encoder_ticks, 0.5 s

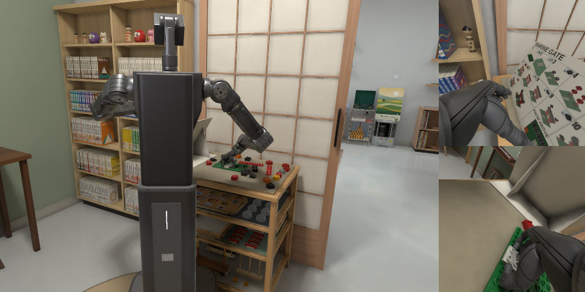R joints 4 42 -17 86 75 -59 -63, 435 -290 19, 0 0 -100, 49 87 0, 16, tips 13 19 91, 14 59 91, 5 38 53, -8 36 47, -18 35 42. L joints 58 37 -61 70 101 -58 6, 587 119 218, -38 -53 -76, -88 45 13, 81, tips 13 10 103, 18 -89 104, 3 -90 105, -11 -90 102, -24 -88 86. Torso joints 772. Base. Camera -1167 -127 578, 96 -7 -25, -6 -100 3
2097,2531,1853,3028,2906,1378,1335,16,13,19,91,14,59,91,5,38,53,-8,36,47,-18,35,42,2709,2467,1359,2849,3193,1385,2112,81,13,10,103,18,-89,104,3,-90,105,-11,-90,102,-24,-88,86,772,0,0,2048

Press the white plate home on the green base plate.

2097,2529,1852,3023,2905,1380,1332,23,12,15,91,13,63,91,5,37,53,-8,36,47,-18,35,42,2710,2467,1359,2849,3193,1384,2113,81,13,10,103,18,-89,104,3,-89,105,-11,-90,102,-24,-88,86,772,0,0,2048
